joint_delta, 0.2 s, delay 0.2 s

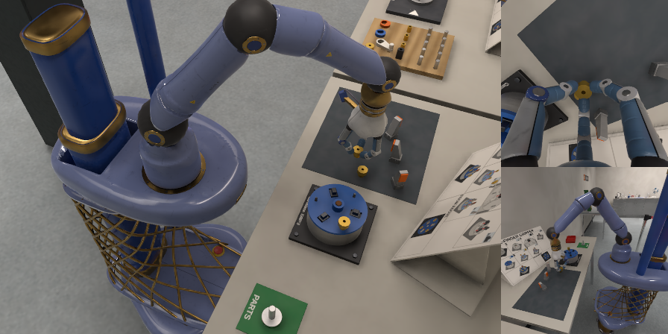R joints -11 31 23 99 -12 53 8, 467 232 920, -3 3 -100, 87 50 -2, 19, tips 0 -19 146, 15 8 146, -14 7 145. Torso joints 509. Base. Camera 550 -569 1817, -27 56 -78, 91 42 -2

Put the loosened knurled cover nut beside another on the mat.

R422554436469524457736485t500513494i485488491m510491494 B500500500
